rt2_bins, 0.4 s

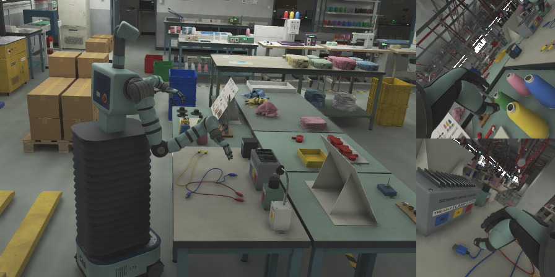R 378 -538 110, 28 -29 -92, -33 -92 19, 25, tips 13 21 104, 17 58 105, 3 58 105. L 501 171 199, 29 -31 -91, -58 70 -42, 40, tips 13 -13 105, 18 -66 105, 3 -65 105. Base. Camera -857 -2042 914, 55 76 -34, 82 -57 5

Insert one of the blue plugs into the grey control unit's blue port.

0 132 123 100 161 160 130 176 128 128 128 128 128 128 128 128 128 128 128 128 128 128 128 128 128 128 128 128 128 128 128 128 128 128 128 128
